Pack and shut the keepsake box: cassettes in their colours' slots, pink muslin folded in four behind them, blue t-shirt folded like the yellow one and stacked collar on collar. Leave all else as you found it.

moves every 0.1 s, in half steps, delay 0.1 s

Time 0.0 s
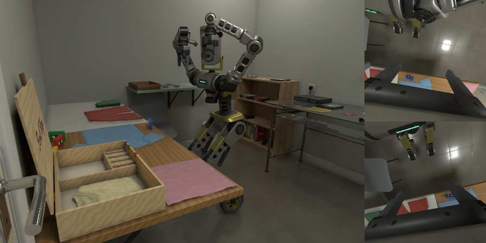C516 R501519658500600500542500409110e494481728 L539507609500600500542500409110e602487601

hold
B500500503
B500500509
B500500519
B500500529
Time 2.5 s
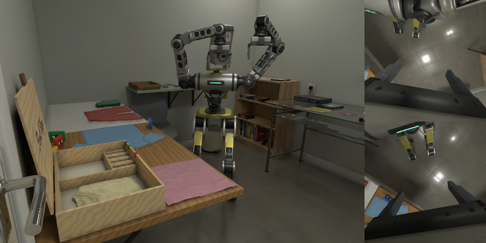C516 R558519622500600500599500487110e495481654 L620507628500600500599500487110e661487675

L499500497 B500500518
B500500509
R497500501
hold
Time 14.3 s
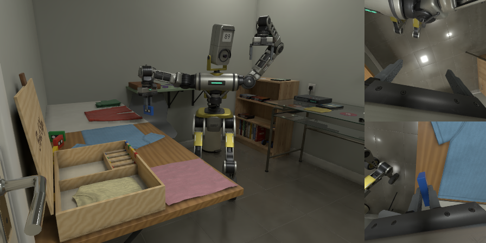C516 R449577594500600500439500421016e436530664 L621507629500600500599500489110e661487678

R494486504500470500500
R494488504500472500500
R496488505500472500500
R496488505500472500500
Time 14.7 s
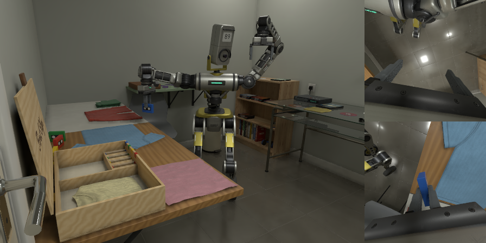C516 R448574595500600500458500409016e436530665 L621507629500600500599500489110e661487678

R494490504500470500500
R494492504500470500500
R496492505500472500500
R496492505500472500500
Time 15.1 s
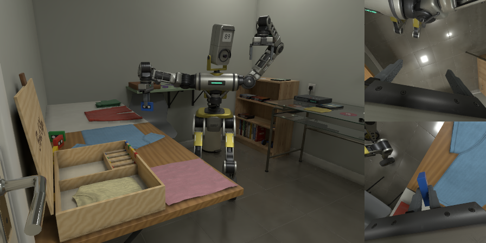C516 R447572596500600500477500403016e436530666 L621507629500600500599500489110e661487678

R494492504500470500500
R494494506500470500500
R494496506500472500500e499494508
R494496506500472500500
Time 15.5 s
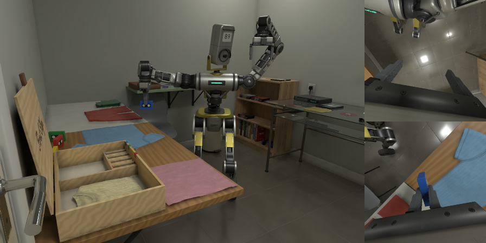C516 R446571597500600500499500400016e436530667 L621507629500600500599500489110e661487678

R494494506500472500500
R494496506500472500500
R494498506500470500500
R494498506500472500500
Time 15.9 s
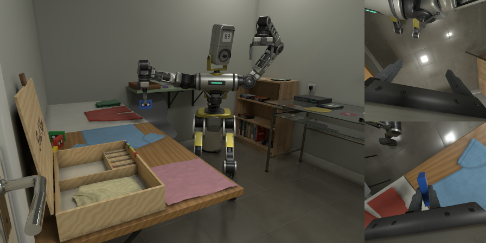C516 R445570599500600500522500402016e435530669 L621507629500600500599500489110e661487678

R494498506500476500500
R496500505499480502500
R497500503499484502500
R497500503500488500500
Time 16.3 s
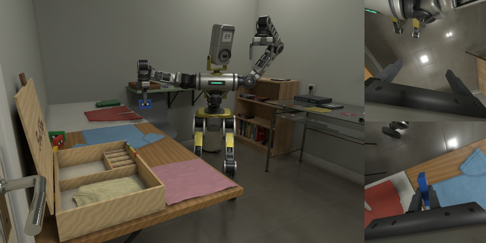C516 R444570600500600499537499407016e435531670 L621507629500600500599500489110e661487678

R497500503500492500500
R497500501502496501500
hold
hold
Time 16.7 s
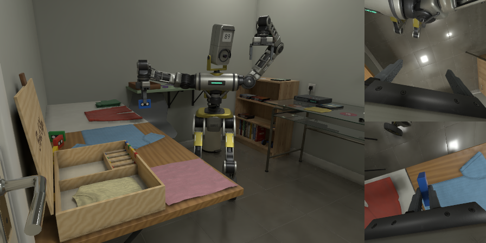C516 R443570600500600500541500409016e435531670 L621507629500600500599500489110e661487678

hold
hold
B504500500
B512500501
B522500502
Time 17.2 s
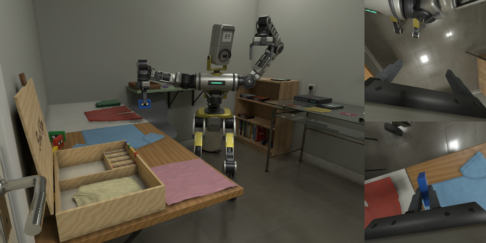C516 R443569598500600500541500409016e434531667 L621507628500600500599500490110e661487676

B530500503
B538500504
B545500505
B551500505
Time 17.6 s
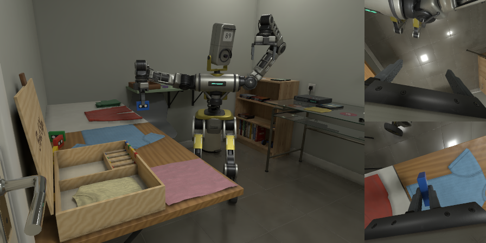C516 R443570580500600500542500409016e433531650 L620507612500600500600500491110e659487661

B556501505
B561501506
B565500507
B567500507
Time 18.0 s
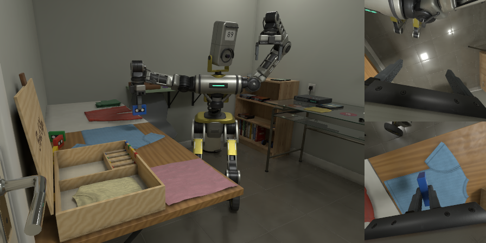C516 R442570551500600500544500410016e431531621 L619507586500600500600500493110e657487636

B568500507
B568501507
B566501507
B564500506
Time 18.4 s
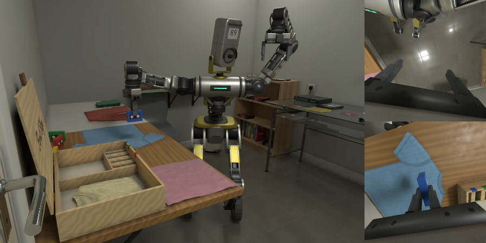C516 R442570518500600500545500411016e430531588 L618507557500600500600500495110e656487608

B561500506
R500500500 B558500506
B552500505
B546500504
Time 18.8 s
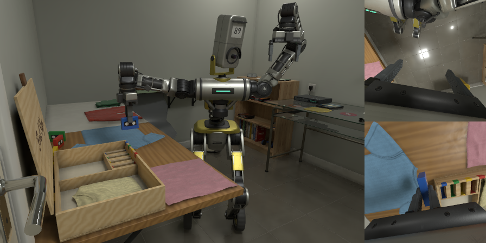C516 R443570490500600500547500412016e429531559 L618507532500600500600500497110e654487584

R499500502498500499500 B539500504
B531500503
B523501502
B514501502
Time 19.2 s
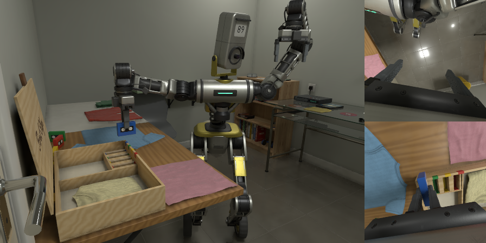C516 R443570475500600500548500412016e429531544 L618507518500600500600500497110e654487571

B506500501
hold
hold
hold
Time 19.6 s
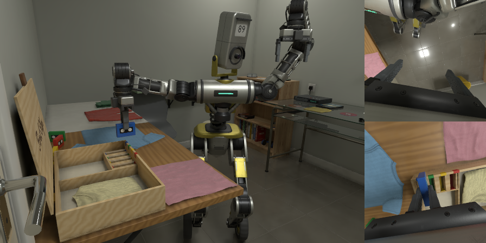C516 R443570474500600499548500412016e429531542 L618507517500600500600500498110e654487569

hold
hold
R491506501
R481514500
R473520500500502500500
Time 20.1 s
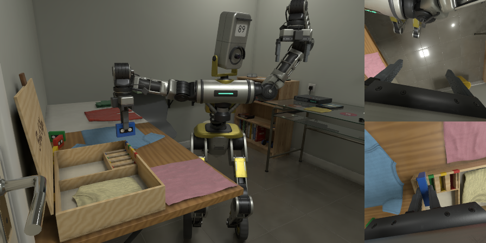C516 R442571474500600500548500412016e429532543 L618507517500600500600500498110e654487569

R470522501
R468522502500502500500
R468522502
R472520501500502500500
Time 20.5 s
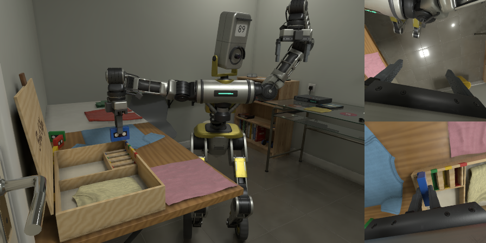C516 R435576474500600500547500412016e428534544 L618507517500600500600500498110e654487569

R479516499
R487508500
R496502501
hold
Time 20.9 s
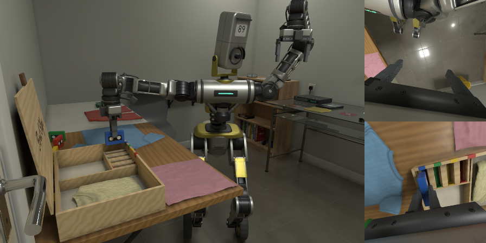C516 R432578474500600500546500411016e428535545 L618507517500600500600500498110e654487569

hold
R501502498
R501504498
R500508500
R500510500
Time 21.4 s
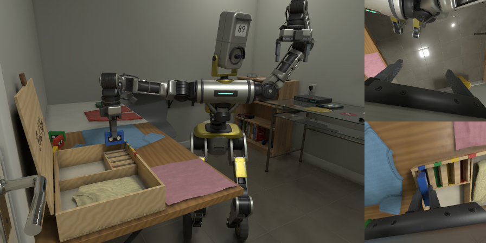C516 R432579474500600500546500411016e428536545 L618507517500600500600500498110e654487569

R500512500
R500512500
R500510500
R500510500
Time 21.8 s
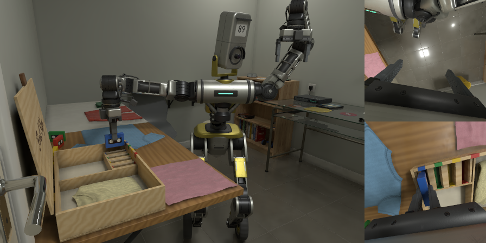C516 R432582474500600500546500411016e427536545 L618507517500600500600500498110e654487569

R499512502
R497512501502500501500
R498512499
R501510498
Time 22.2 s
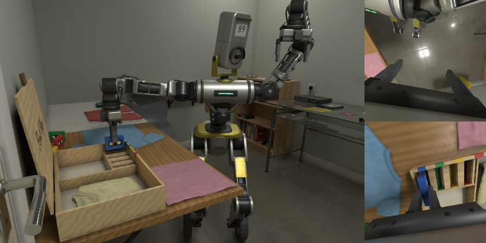C516 R431585474500600501546501411016e427537545 L618507517500600500600500498110e654487569

R500510500
R500512500
R500512500
R500510500
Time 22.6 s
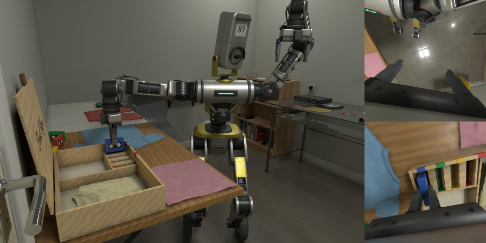C516 R431587474500600501546501411016e427537545 L618507517500600500600500498110e654487569

R500510500
R500500500
hold
hold
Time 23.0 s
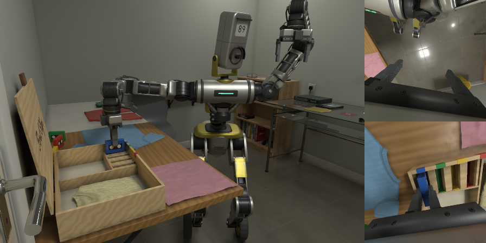C516 R431587474500600500546501411016e427538545 L618507517500600500600500498110e654487569

hold
R500500500
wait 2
R502498501
R504498499
R505500497
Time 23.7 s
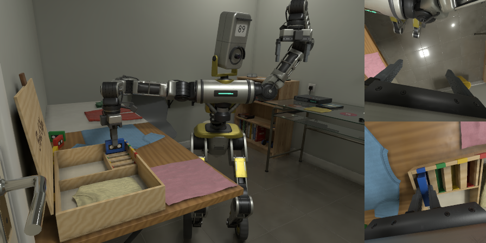C516 R432587474500600500546501411016e427538545 L618507517500600500600500498110e654487569

R503506497
R500510500
R499512502
R500512500
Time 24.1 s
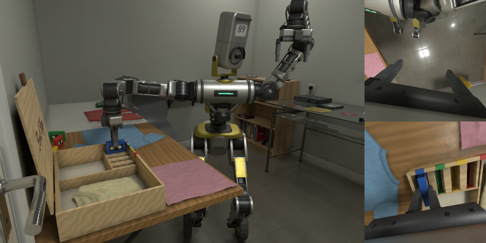C516 R432589473500600500546501411016e427538545 L618507517500600500600500498110e654487569

R500512500
R500510500
R500510500
R500512500
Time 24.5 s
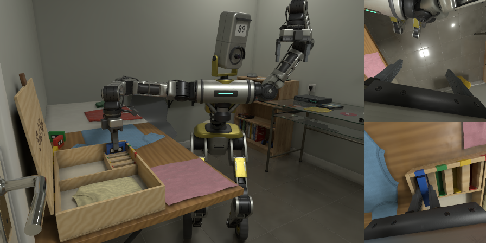C516 R432591473500600500546501411016e427538545 L618507517500600500600500498110e654487569

R500512500
R500510500
R500500500
hold
hold
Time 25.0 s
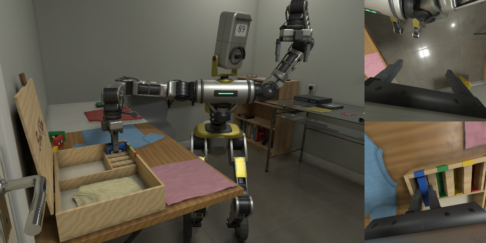C516 R432593473500600500546501411016e427539545 L618507517500600500600500498110e654487569

hold
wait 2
R500500500500500500510
R500500500500500500507
hold
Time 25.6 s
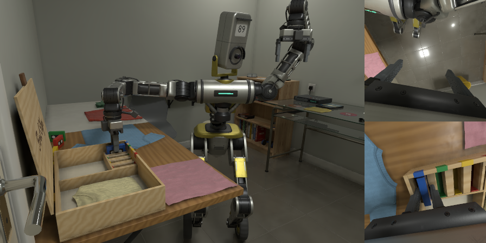C516 R432593473500600500546500411023e427539545 L618507517500600500600500498110e654487569

hold
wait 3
R500490500
R500478500
R500468500
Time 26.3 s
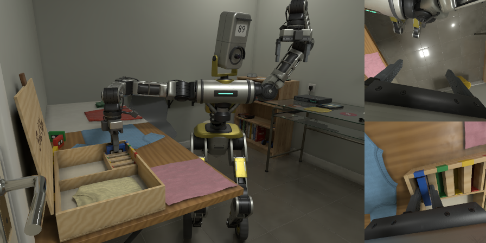C516 R432590473500600500546500411023e427538545 L618507517500600500600500498110e654487569

R497462501500502500503
R489454507499502502500
R479450518498504506505
R465454531496504507500
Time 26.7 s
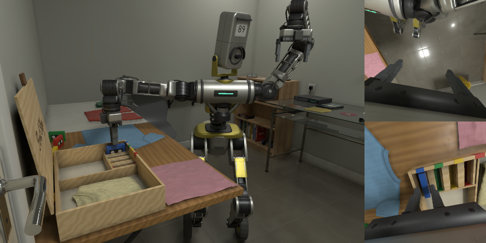C516 R431582474499600500545500411030e427537547 L618507517500600500600500498110e654487569

R453462541496504507500
R447474546498508506500
R445484545498508508503
R443490545498508508500
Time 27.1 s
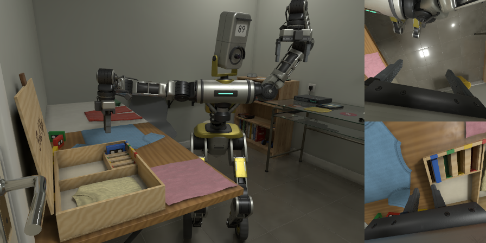C516 R420575483494600497541500409033e425541555 L618507517500600500600500498110e654487569

R441490546498510508500
R438492547499510508500
R438492549499508508500
R435492550498508508500
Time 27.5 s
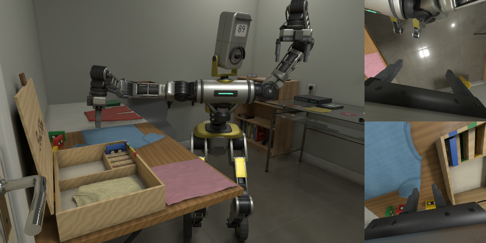C516 R405572495487599496534500406033e425546563 L618507517500600500600500498110e654487569

R433494550498510508504
R431496549498510508500
R431496549498508508500e503520518
R434498548499508508500e502520513
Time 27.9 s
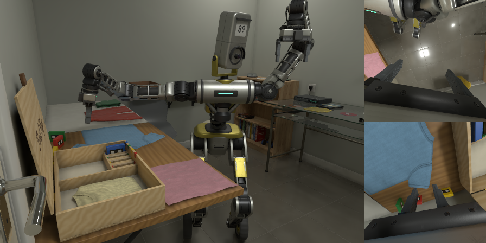C516 R392571505482598495528500404037e425551569 L618507517500600500600500498110e654487569

R434498546499508508500
R434498546498510508500
R434498546498510508503
R435504544499508508500
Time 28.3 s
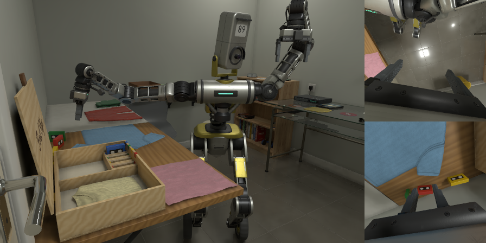C516 R377571516477597494521499402039e425553571 L618507517500600500600500498110e654487569

R436510542499508508500
R436516540499508508500
R439522539500506506500
R442524536500506506500e503508499
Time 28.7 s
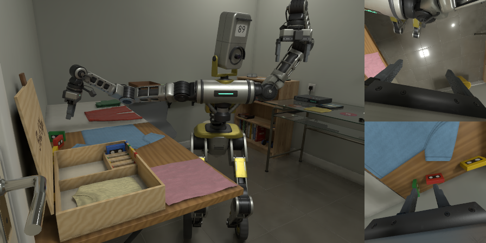C516 R363574525471596496515500401040e425553572 L618507517500600500600500498110e654487569

R448524531498506506500
R458522526499506504500
R466520520501504504500
R474514515501502504500
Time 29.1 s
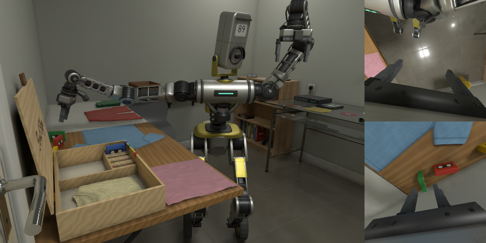C516 R351579532468595496511500401040e425553571 L618507517500600500600500498110e654487569

R482510511499502502500
R490504505499502502500
hold
hold
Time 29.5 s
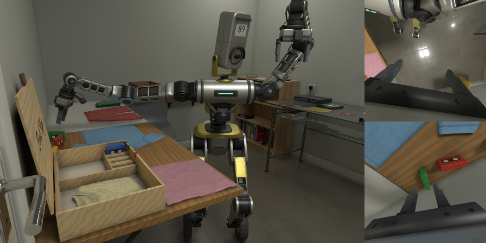C516 R349581534466594497510500400040e425553571 L618507517500600500600500498110e654487569

R497506501
R494514500
R487522500500498500500
R485526501
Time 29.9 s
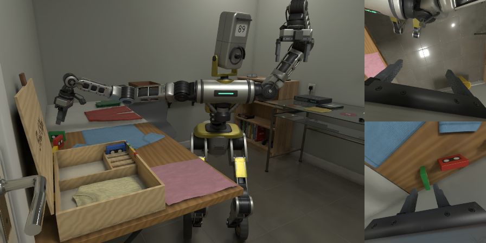C516 R347584534466594497510500401040e425553571 L618507517500600500600500498110e654487569

R485528501
R485530499500498500497
R485530499
R487530500500498500496
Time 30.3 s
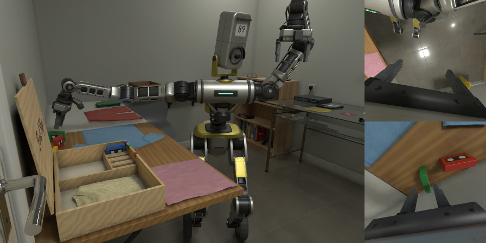C516 R344589534466594496512500401037e425552569 L618507517500600500600500498110e654487569

R488530498
R490530499
R492524499
R494516498
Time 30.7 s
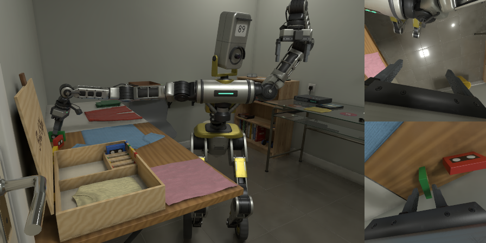C516 R342597534466594496512500401034e425551567 L618507517500600500600500498110e654487569

R496508499
hold
hold
hold
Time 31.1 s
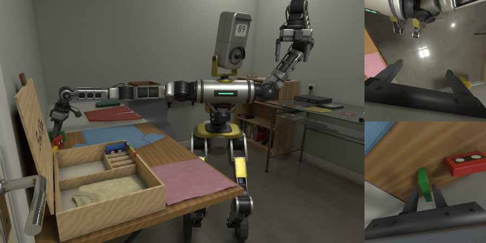C516 R341598533466594496512500401034e425550567 L618507517500600500600500498110e654487569

R500500500500500500496
hold
hold
R501500498500500500496
hold
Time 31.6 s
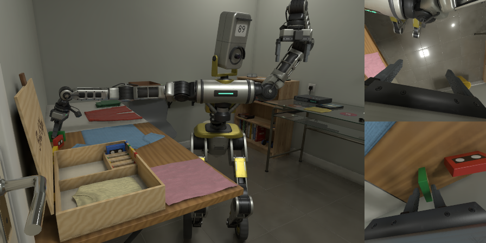C516 R341598533466594496512500401026e425550566 L618507517500600500600500498110e654487569

R500500500500500500496
hold
R500500500500500500496
hold
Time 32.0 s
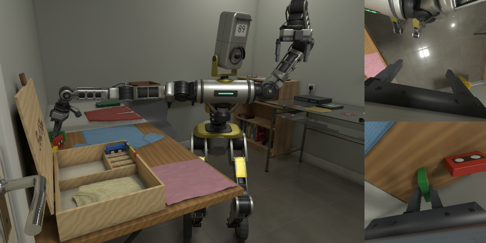C516 R341598533466594496512500401018e425550566 L618507517500600500600500498110e654487569

R500500500500500500496
hold
R500500500500500500496
hold
R500500500500500500496
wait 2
R502492501
R504482501
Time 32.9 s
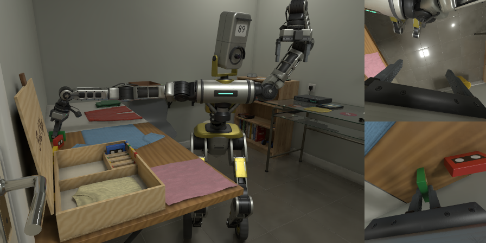C516 R341597533466594496512500401016e425550567 L618507517500600500600500498110e654487569

R506472502
R508466502
R512462502
R516462501
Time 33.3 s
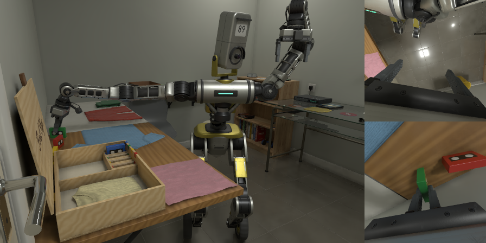C516 R343591534466594496512500401016e425551569 L618507517500600500600500498110e654487569

R524462497500496500500e504518514
R535460495500494500500
R552458490500492500500
R564458485500492500500
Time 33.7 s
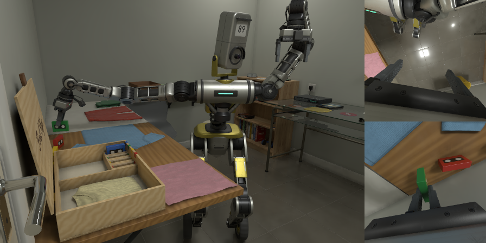C516 R349582533466594495515500401016e426555573 L618507517500600500600500498110e654487569

R573462478500492500500
R579468471501490498500
R576478466501490498500e505500523
R571486464501492498500e503488522
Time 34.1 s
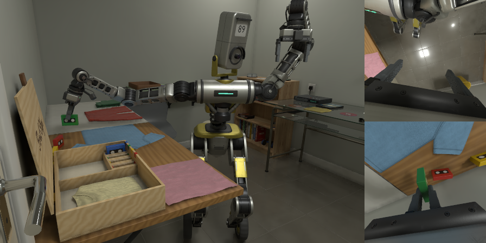C516 R367573527466594492523500403016e427558579 L618507517500600500600500498110e654487569

R567494461501492498500e501486515
R565496456499490497500e501494504
R564496454499490497500e498496493
R564496452501492498500e496494486
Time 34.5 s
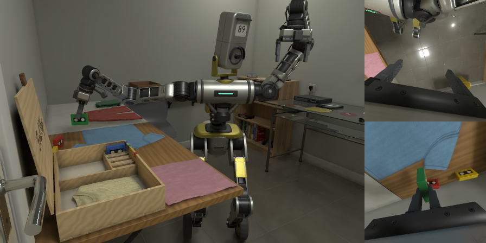C516 R380572519467594490528500404016e427556580 L618507517500600500600500498110e654487569

R564498447500492500500
R564498445500492500500
R563498443501492498500
R563498443501492498500
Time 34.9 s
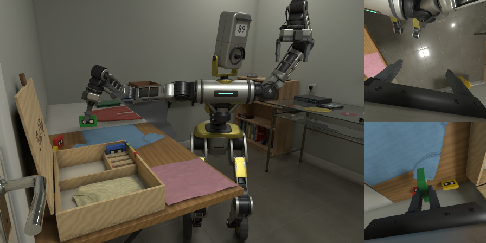C516 R394571507467594488534500406016e426553575 L618507517500600500600500498110e654487569

R561498442498492499500
R562498440498492499500
R562498438500492500500
R560498440500492500500
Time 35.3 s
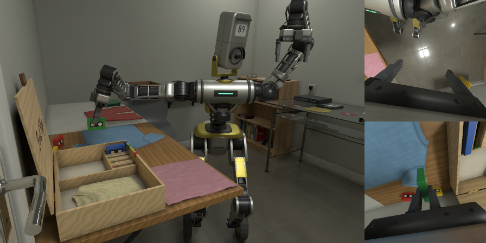C516 R408571494468594486540500408016e425548566 L618507517500600500600500498110e654487569

R558498439500492500500
R558500439500492500500
R557502441
R555502442498496499500e511468449
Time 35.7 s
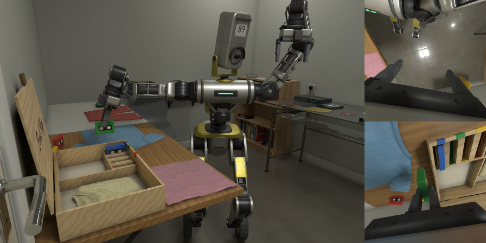C516 R421571480469594485545501411016e425542554 L618507517500600500600500498110e654487569

R550506443e511472447
R547508448e514478446
R540516456e514480456
R528514465e511488466
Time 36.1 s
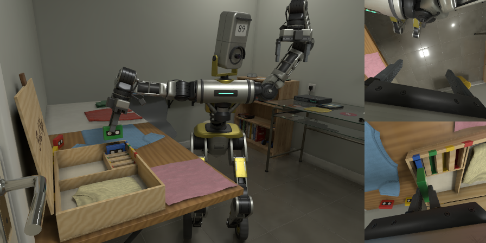C516 R433573467469594484546500411016e428536543 L618507517500600500600500498110e654487569

R516512476500500500500e507496477
R509518486
R505518491
R504518495
